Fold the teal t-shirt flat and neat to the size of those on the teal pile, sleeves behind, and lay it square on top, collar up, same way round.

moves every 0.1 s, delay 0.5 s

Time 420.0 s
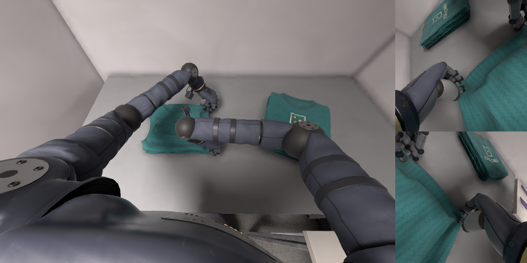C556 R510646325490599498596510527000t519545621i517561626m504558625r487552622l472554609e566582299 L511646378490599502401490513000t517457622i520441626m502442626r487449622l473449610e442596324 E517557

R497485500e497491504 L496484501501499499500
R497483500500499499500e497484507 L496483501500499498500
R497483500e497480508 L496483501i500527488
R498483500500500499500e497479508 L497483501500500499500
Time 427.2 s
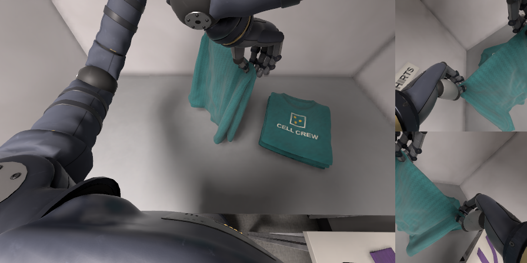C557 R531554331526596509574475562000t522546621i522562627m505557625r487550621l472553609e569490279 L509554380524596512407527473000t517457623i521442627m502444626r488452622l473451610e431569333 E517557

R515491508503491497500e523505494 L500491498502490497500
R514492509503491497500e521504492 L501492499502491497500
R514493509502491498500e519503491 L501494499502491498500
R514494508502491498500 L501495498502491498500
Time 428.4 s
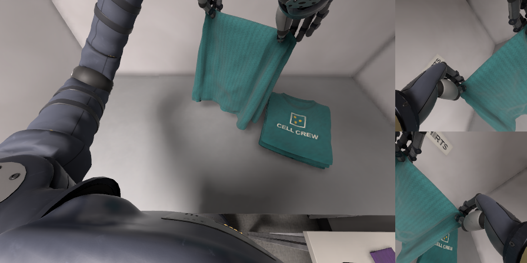C557 R550542344529591529539461583000t523546621i522562627m505557625r487550621l472553609e594491268 L510543379526591532430540442000t517457622i521442627m502444626r488452622l473451610e429567333 E517557

R510498510502492499500e512506493 L503498499502492499500
R509498508502493499500i498472488 L502498499502494499500
R507498506502495499500 L502499499502495499500
R506499506502496499500 L502499499501496499500
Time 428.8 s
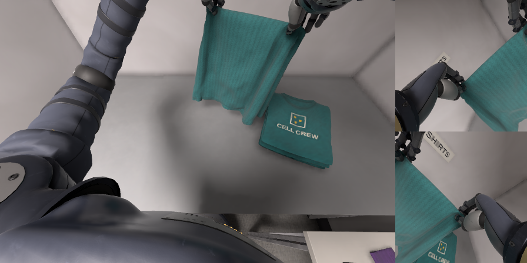C557 R555541349528589535528457586000t523546621i522562627m505557625r487550621l472553609e601494265 L511541378524590538439544434000t517457622i521442627m502444626r488452622l473451610e431566334 E517557

R505500505501497500500 L501499499501497500500
R503499503 L501500499501497500500
R501499501500499500500m500489495
hold
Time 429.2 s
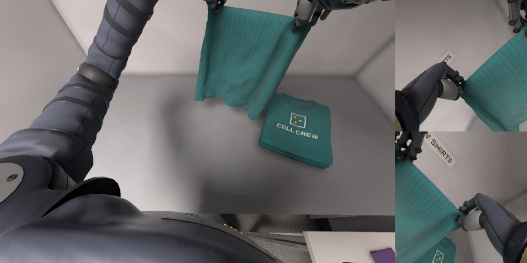C557 R559540353525588540518455588000t524547621i522562627m505556625r487550621l472553609e607497262 L512540378521588542446546430000t517457622i521442627m502444626r487452622l473451610e433566334 E517557

Rl500499500
hold
hold
hold
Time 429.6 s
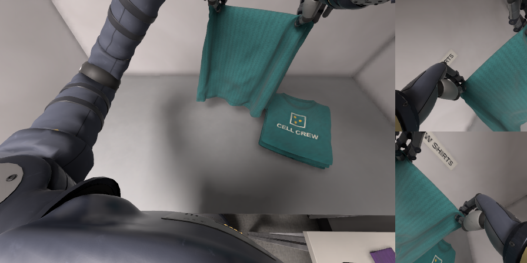C557 R561540356523587543513454588000t523547621i520562627m505556625r487550621l472553609e609499261 L513540378519587545451548427000t516457622i521442627m502444626r487451622l473451610e434566335 E517557

hold
L499499500
hold
hold
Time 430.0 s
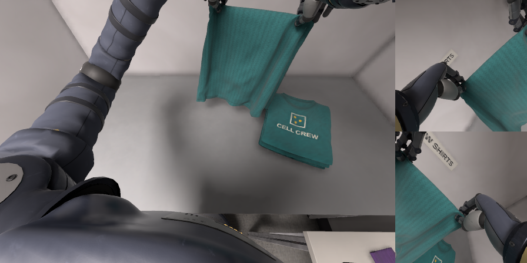C557 R561540356523587543512454588000t523547621i520562627m505556625r487550621l472552609e610499261 L513540378519587545452548427000t516457622i521442627m502444626r487451622l473451610e434566335 E517557

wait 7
B501500498
B504500489
B508500472
R503500501 L503501501 B513499454
R505501500 B517499442
L505500500 B519499438
B518499441
L498499499500500500500 B516499449
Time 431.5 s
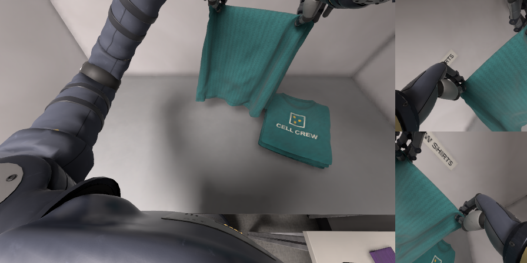C557 R561539356523587543512454588000t523547621i520562627m505556625r487550621l472552609e610499261 L513539378519587545452549427000t516457622i521442627m502444626r487451622l473451610e435566335 E517557

B511500464
B505500482
R498498499t498528483
R497498499 L496498498
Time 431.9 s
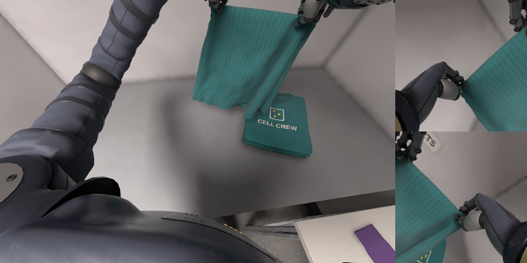C557 R562540356523587543512454588000t523547621i520562627m505556625r487550621l472552609e609499261 L514540378519587545452548427000t517457622i521442627m502444626r487451622l473451610e434566335 E517557

hold
hold
hold
hold
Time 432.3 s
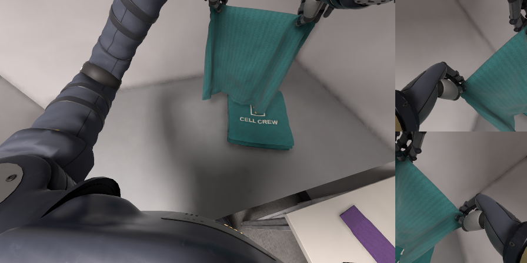C557 R562540355523587543512454588000t523547621i520562627m505556625r487550621l472552609e609500260 L513540378519587545451548427000t517457622i521442627m502444626r487451622l473451610e435565335 E517557

hold
hold
hold
hold
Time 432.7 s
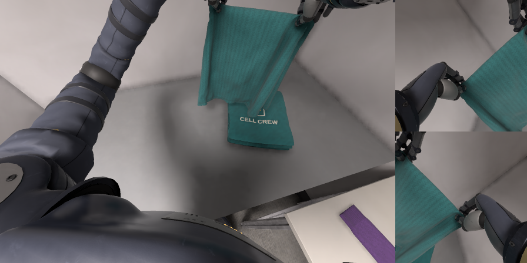C557 R561539356523587543512454588000t523547621i520562627m505556625r487550621l472552609e610499261 L513539378519587545452548427000t517457622i521442627m502444626r487452622l473451610e435565335 E517557

hold
hold
hold
hold
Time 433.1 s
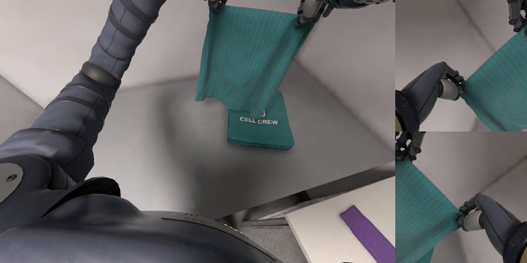C557 R561539356523587543512454588000t523547621i520562627m505556625r487550621l472552609e610500261 L513539378519587545452548427000t517457622i521442627m502444626r487452622l473451610e435566335 E517557

hold
hold
hold
hold
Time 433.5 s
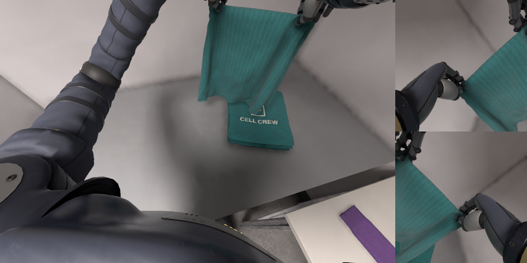C557 R561539356523587543512454588000t523547621i520562627m505556625r487550621l472552609e610499261 L513540378519587545451548427000t517457622i521442627m502444626r487452622l473451610e434565335 E517557

hold
hold
hold
hold
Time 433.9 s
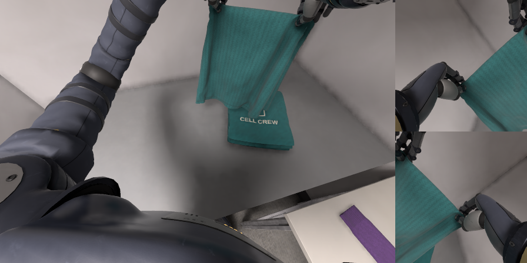C557 R561539356523587543512454588000t523547621i520562627m505556625r487550621l472552609e610499261 L513540378519587545452548427000t517457622i521442627m502444626r487452622l473451610e434565335 E517557

hold
hold
hold
hold
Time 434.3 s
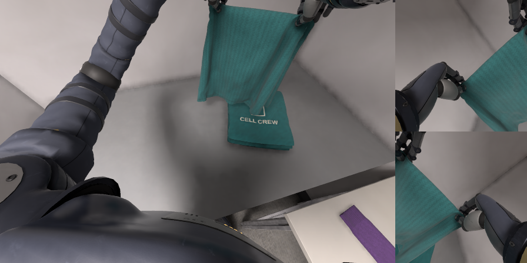C557 R561539356523587543512454588000t523547621i520562627m505556625r487550621l472552609e610499261 L513539378519587545452548427000t517457622i521442627m502444626r487452622l473451610e435565335 E517557

hold
hold
hold
hold
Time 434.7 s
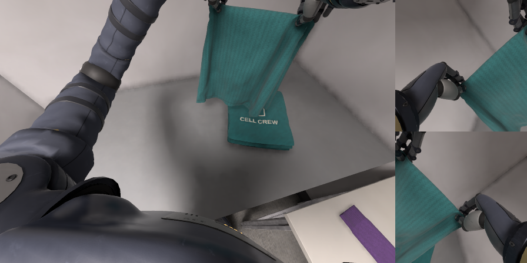C557 R561539356523587543512454588000t523547621i520562627m505556625r487550621l472552609e610499261 L513539378519587545451548427000t517457622i521442627m502444626r487452622l473451610e434565335 E517557

hold
E499499
E484494
E456485
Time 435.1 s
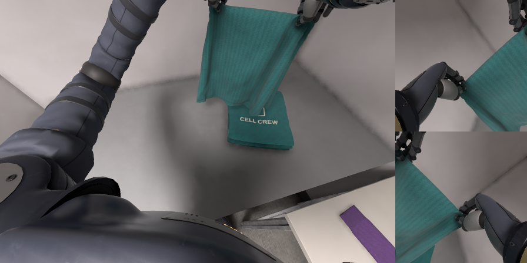C557 R561539356523587543512454588000t523547621i520562627m505556625r487550621l472552609e610499261 L513540378519587545452548427000t517457622i521442627m502444626r487452622l473451610e434565335 E517557

E427476
E412471
E418473
E444481
hold
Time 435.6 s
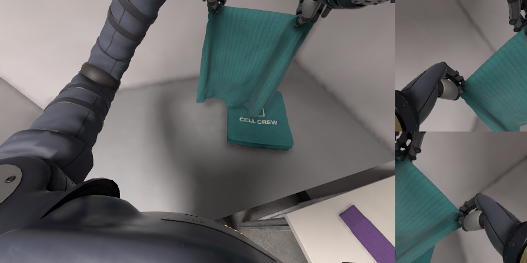C556 R560540357522587543510454588000t523547621i520562627m505556625r487550621l472552609e609500263 L511540378518587545453548426000t517457622i521442627m502444626r487452622l473451610e433566334 E516557

hold
hold
hold
hold
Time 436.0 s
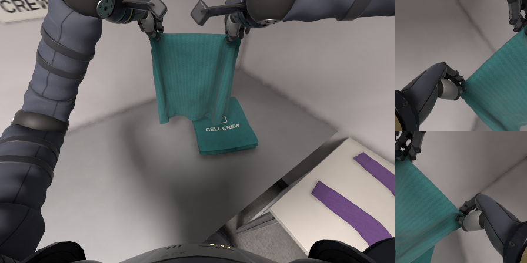C550 R516541368507587548481454587000t523547621i520562627m505556625r487550621l472552609e594501295 L463541372503587549479548415000t517457622i521442627m502444626r487452622l473451610e404567304 E497551

hold
hold
R501499502 L501499501
R502499505501499500500 L502499504500499500500
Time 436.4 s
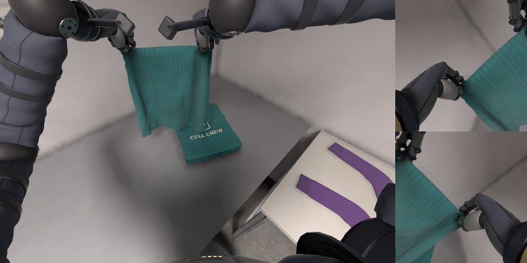C548 R503542368502587549472454584000t523547621i520562627m505556625r487550621l472552609e587502304 L449542367498587549488548413000t517457622i521442627m502444626r487451622l473451610e397568294 E491549

R503500509 L503499507
R504500512501499500500 L504499509501498500500
R504500515501498500500 L504499511502497500500
R504499517502497500500 L504500512502498500500
R505499519502497500500 L505500515502497500500
R506499522502497501500e504506503 L506499517502497501500
R507499523502497501500 L506499517502497501500
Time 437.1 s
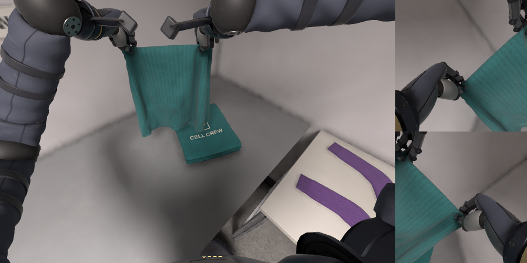C548 R503542370501587549471453584000t523547621i520562627m505556625r487550621l472552609e588503304 L450542369497587549489548413000t517457622i521442627m502444626r487451622l473451610e399568295 E491549

R506499523502497500500 L505499517502497500500
R505500522502497500500 L505499516502497500500
R505499521503498501500 L505499516502497500500
R505499521503498501500 L505500516503497500500
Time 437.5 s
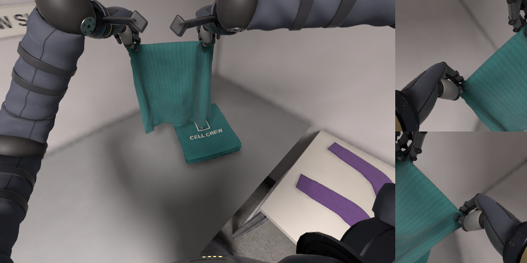C548 R505542378500586551468451581000t523547621i520562627m505556625r487550621l472552609e589506306 L452542374495586551492550414000t517457622i521442627m502444626r487451622l473451610e402567297 E491549

R505499521502497500500e499505503 L505500516503497500500
R505499520502497500500e498504503 L505499515502497500500
R504499520502497501500e498505504 L505499514502497500500
R504500520502497501500 L505499514502497501500
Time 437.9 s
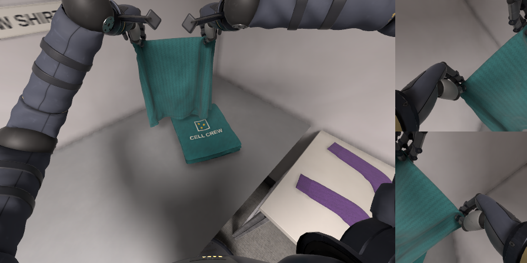C548 R507542388497585553465449579000t523547621i520562627m505556625r487550621l472552609e590509308 L454542382492585552496552415000t517457622i521442627m502444626r487451622l473451610e407566300 E491549

R504500519502498500500 L505500515502497501500
R504499518502498500500 L504500514
R504499518501498500500 L503500514501498500500
R503499518501498501500 L503499513502497500500
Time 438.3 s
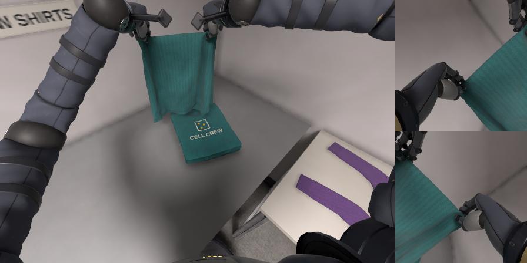C548 R509541397495583555462447576000t523547621i520562627m505556625r487550621l472552609e590512309 L456541389490583555499555416000t517457622i521442627m502444626r487451622l473451610e412564303 E491549

R503499517502497501500 L504499513502497500500
R503500517 L504500513502498500500
R503500517501498500500e492502505 L504500512501498500500
R502499516502498500500e492501504 L503500512501497500500
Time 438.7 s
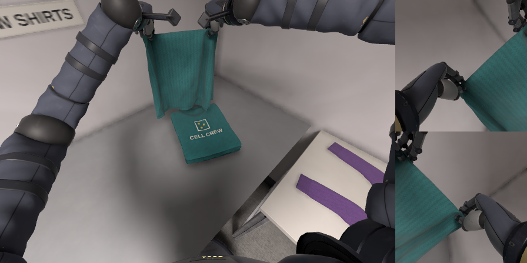C548 R510541407492581557459445573000t523547621i520562627m505556625r487550621l472552609e588514312 L458541396487582556502557418000t517457622i521442627m502444626r487451622l473451610e416563305 E491549

R502499516502498501500e492503505 L502500512502497501500
R503501516501498501500 L502500511
R503501516501498500500 L503500511501498500500
R502500515502498500500 L503501512501498500500
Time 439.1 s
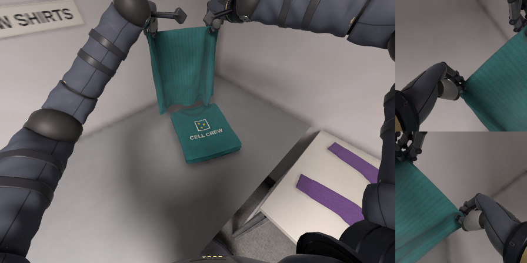C548 R511541415489581558457443570000t523547621i520562627m505556625r487550621l472552609e586517314 L460541403485581557505558419000t517457622i521442627m502444626r487451622l473451610e421561307 E491549

R502500515501498501500 L503501511501498500500
R502500514501498501500 L502500511501498500500
R502501514501498500500 L502500510502498500500
R502500514501498500500 L502501510502498501500
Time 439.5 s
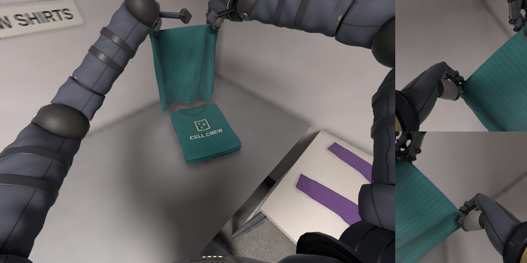C548 R512542423486580559455442568000t523547621i520562627m505556625r487550621l472552609e582518317 L461542408482580558507560420000t517457622i521442627m502444626r487451622l473451610e426559308 E491549

R501501514 L502502510501498501500
R501501512501499500500 L502501509501498500500
R501501510501499500500 L502500507
R501500508501499500500 L501500505501499500500e503493501
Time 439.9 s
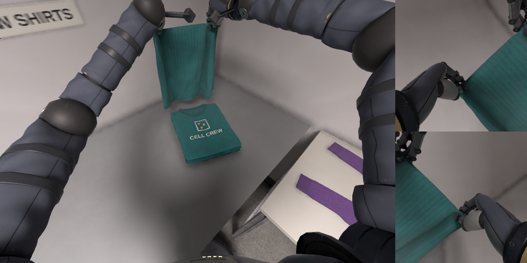C548 R513542429484579560453441565000t523547621i520562627m505556625r487550621l472552609e578521319 L462542414481579558510560421000t516457622i521442627m502444626r487451622l473451610e431557309 E491549

R500500506501499500500 L500500504e501492501
R500500504 L499500503500499500500e501493501
R500499503 L500499502
hold
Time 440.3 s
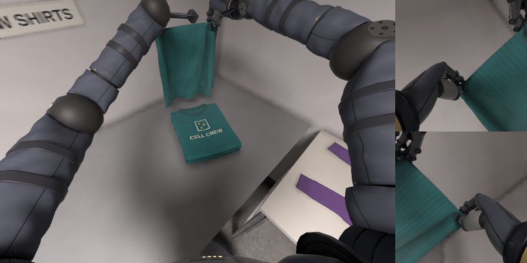C548 R513543435483578560451441564000t523547621i520562627m505556625r487550621l472552609e574528323 L463543418478578559511562422000t516457622i521442627m502444626r487451622l473451610e435555310 E491549

hold
hold
hold
hold
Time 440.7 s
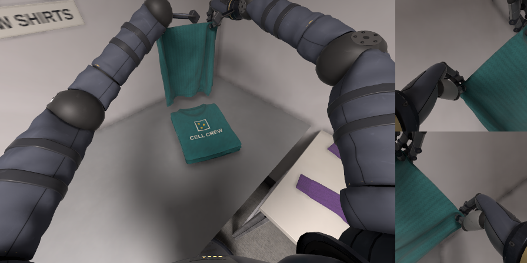C548 R513544438482578560450440563000t523547621i520562627m505556625r487550621l472552609e571531325 L463544421478578559513562423000t516457622i521442627m502444626r487451622l473451610e437552310 E491549

hold
R501498499 L500499499
hold
hold
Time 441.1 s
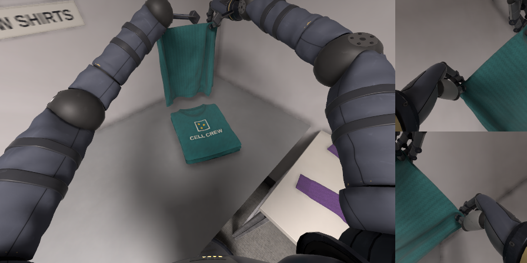C548 R513544439482578560450440563000t523547621i520562627m505556625r487550621l472552609e570532325 L463544421478578559513562423000t516457622i521442627m502444626r487451622l473451610e437552310 E491549

hold
hold
hold
hold
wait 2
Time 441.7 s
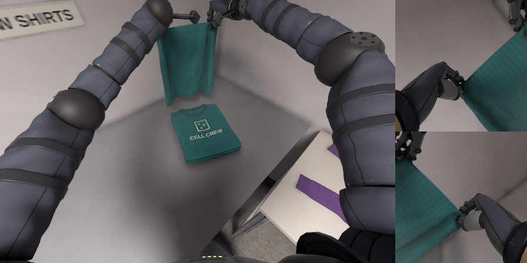C548 R513543439482578560450440563000t523547621i520562627m505556625r487550621l472552609e570531325 L463544421478578559513562423000t516457622i521442627m502444626r487451622l473451610e437552310 E491549

R500500500
R499501500500499501500 L499501499
R499503500 L499503499500499500500
R500506500 L499505500
R500507500 L500507500
R501509500 L500509499
R500510499 L500511499
R500512499 L499512499
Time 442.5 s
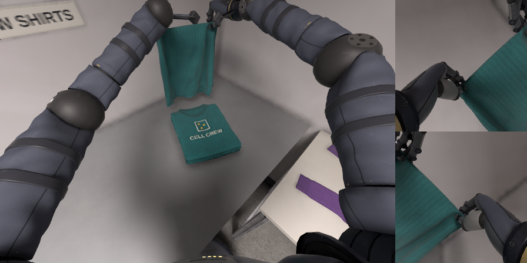C548 R513544439481578560450440562000t523547621i520562627m505556625r487550621l472552609e570532325 L463544421477578559513562423000t516457622i521442627m502444626r487451622l473451610e437552310 E491549

R500513499 L500513499e495507499
R501513499e503502499 L500513499e494506499
R501512499e503500499 L500512499
R501511499 L500512499
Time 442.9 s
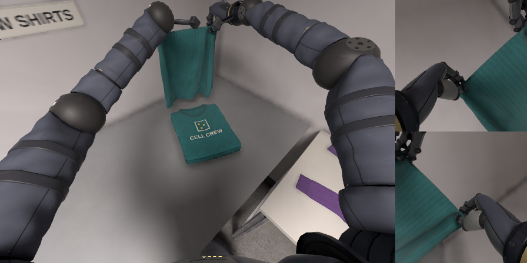C548 R513548439481578560450439562000t523547621i520562627m505556625r487550621l472552609e571534325 L463548421477578558513562423000t516457622i521442627m502444626r487451622l473451610e436554310 E491549

R501512498 L500512499
R501511499 L500511499
R500509499 L500510498
R500509498 L500509498
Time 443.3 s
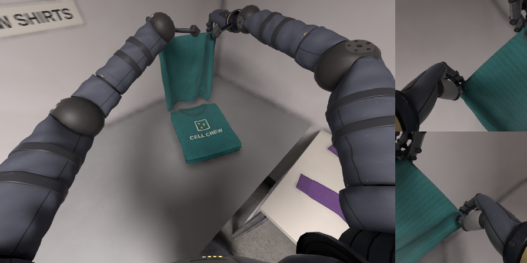C548 R513553439481578560450439562000t523547621i520562627m505556625r487550621l472552609e572535325 L463553421477578559513562423000t516457622i521442627m502444626r487451622l473451610e435557310 E491549

R501508498 L501507498
R502507496 L501507496
R503507494 L502507494
R503505492 L503506492
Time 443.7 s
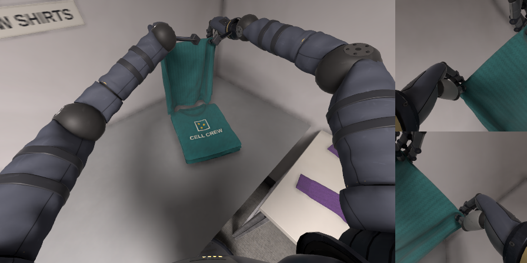C548 R513558438481578560450439562000t523547621i520562627m505556625r487550621l472552609e574536325 L464559420477578558513562423000t516457622i521442627m502444626r487451622l473451610e434560309 E491549

R503504490 L504505490
R504505487 L504505487
R505506486 L504504486
R506506485 L505504486
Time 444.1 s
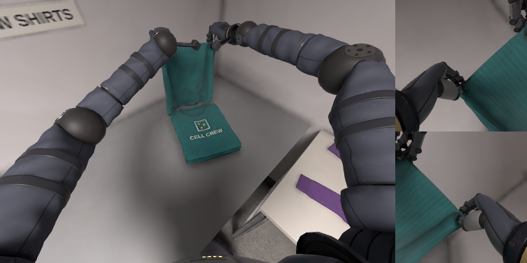C548 R514562437481578560450439562000t523547621i520562627m505556625r487550621l472552609e575536325 L464562419477578558513562423000t516457622i521442627m502444626r487451622l473451610e433563309 E491549

R506505485 L506505485
R506505484 L506505484
R505504483 L505505483
R505505484 L504506484
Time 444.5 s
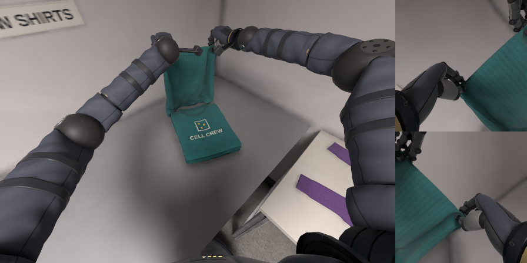C548 R515564433481577560450439562000t523547621i520562627m505556625r487550621l472552609e580533323 L466564415477578559513562423000t516457622i521442627m502444626r487451622l473451610e431567308 E491549

R505506485 L505507485e493506497
R506508485 L505508485
R506508485 L505507486
R505508485 L505508485500500500500
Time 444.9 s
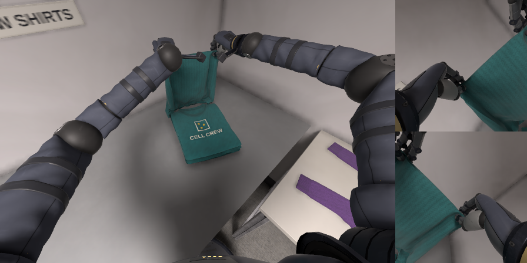C548 R518567426481577560450439562000t523547621i520562627m505556625r487550621l472552609e589539320 L468567408477578559513562423000t516457622i521442627m502444626r487451622l473451610e428571307 E491549

R505509485501500500500 L505509484
R505510485 L505510484
R505511484 L505510485
R505511484 L505511484501500500500
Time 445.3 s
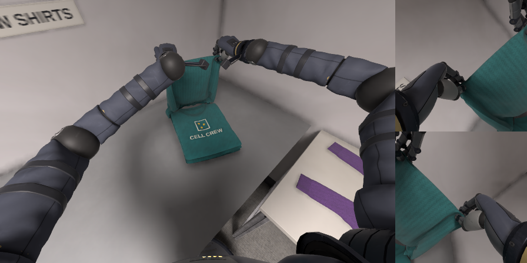C548 R521570419481577560450439562000t523547621i520562627m505556625r487550621l472552609e596543317 L471570401477578559513562423000t516457622i521442627m502444626r487451622l473451610e426574305 E491549

R506511484 L505511484
R506511484 L505512484
R505511484501500501500e511507490 L506511484e497506496
R505512485e512508489 L506512484500500501500
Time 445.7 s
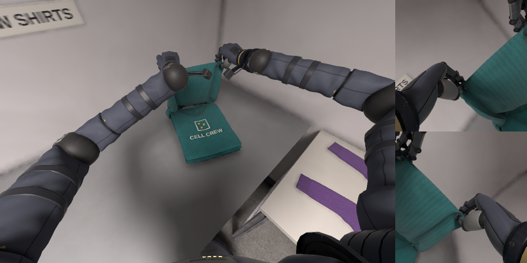C548 R523574413481577561450439562000t523547621i520562627m505556625r487550621l472552609e602548314 L473574395477578559513562423000t516457622i521442627m502444626r487451622l473451610e424578304 E491549

R506512485 L505511485
R505512485 L505512485
R505511486 L504511485501499500500
R505512486501500500500 L504511486
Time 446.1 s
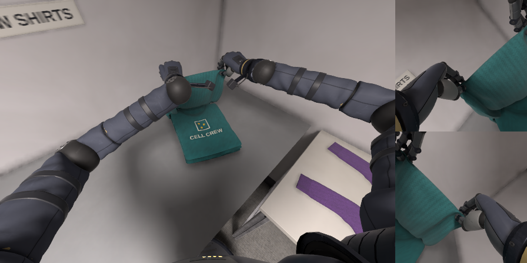C548 R525578407481577561450439562000t523547621i520562627m505556625r487550621l472552609e608553310 L475578389477577560513563424000t516457622i521442627m502444626r487451622l473451610e423583301 E491549

R505512485 L504512486
R505512486 L504512486
R505511486 L505512486
R505512486 L505512486501500501500
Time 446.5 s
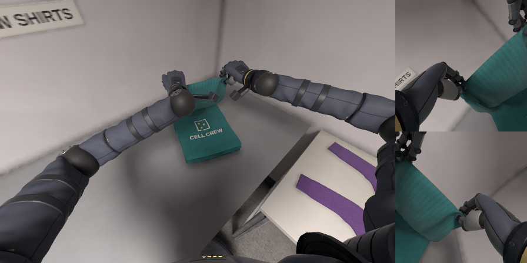C548 R528585399480576562451438561000t523547621i520562627m505556625r487550621l472552609e612557306 L478584381477576560513564424000t516457622i521442627m502444626r487451622l473451610e422587300 E491549

R504512486501500500500 L505512486e498506496
R504513487 L504512486
R505512487 L504512487
R505513487 L504513487500500500500
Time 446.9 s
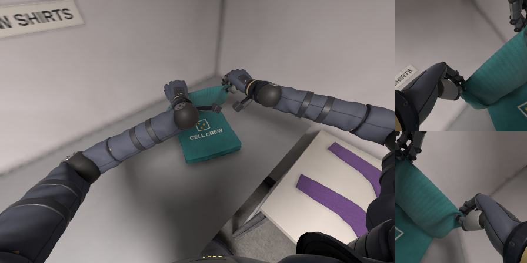C548 R530590393480576562451437561000t523547621i520562627m505556625r487550621l472552609e616561301 L480590375476576561513564424000t516457622i521442627m502444626r487451622l473451610e422591297 E491549

R505513487501500501500 L504512487501500500500
R504511488 L504511488
R503510490 L503511489
R503508492 L503508491
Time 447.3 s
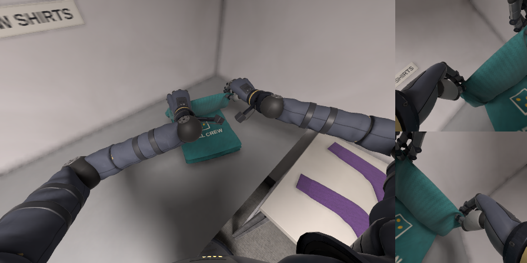C548 R532595387480575563451437560000t523547621i520562627m505556625r487550621l472552609e619565297 L483595369476575561512565425000t516457622i521442627m502444626r487451622l473451610e422594295 E491549

R502507493 L502507493
R501505495501500500500 L502505495501500500500
R501504496 L501504497
L500502498
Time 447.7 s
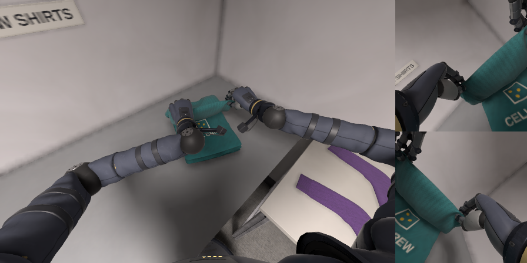C548 R534601382479574564452436559000t523547621i520562627m505556625r487550621l472552609e622568292 L484601364476575562512566426000t516457622i521442627m502444626r487451622l473451610e423598293 E491549

hold
hold
hold
hold
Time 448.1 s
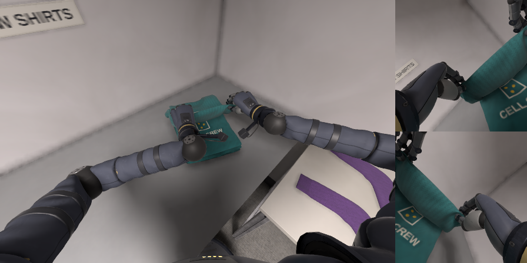C548 R535604379479574564452435559000t523547621i520562627m505556625r487550621l472552609e623570290 L486603361476574563512566426000t516457622i521442627m502444626r487451622l473451610e423601291 E491549

R500500500
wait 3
R501502498 L500501498
R502503496 L500503497
R503504494 L501504495e499500499
R503505493 L502505493e500500499
R503507492 L502507492
